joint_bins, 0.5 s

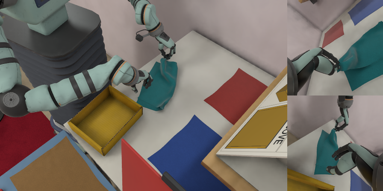R joints 46 39 -51 98 82 -67 5, 461 -53 91, 0 0 -100, 38 92 0, 30, tips 13 17 104, 18 61 106, 3 61 106. L joints 27 29 -37 111 41 -108 92, 466 154 80, -1 0 -100, -99 -17 1, 0, tips 14 -37 102, 18 -49 105, 1 -43 104. Torso joints 313. Base. Camera 739 -505 780, -29 50 -81, 87 49 -1

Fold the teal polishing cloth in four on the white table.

122 129 129 143 91 124 186 91 128 129 128 128 127 128 128 127 128 155 129 135 95 151 140 108 0 128 128 128 128 128 128 128 128 128 128 128 128 128
